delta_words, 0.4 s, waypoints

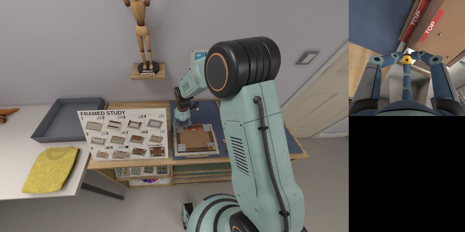R 43 657 440, 0 100 0, 2 0 -100, 19, tips 0 -17 145, 15 9 145, -15 9 146. Base. Camera 737, 0 80 61, 100 0 0

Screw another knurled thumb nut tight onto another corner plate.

R right 1 down 16 close 14t500507497i488494494m512493494 B500500500
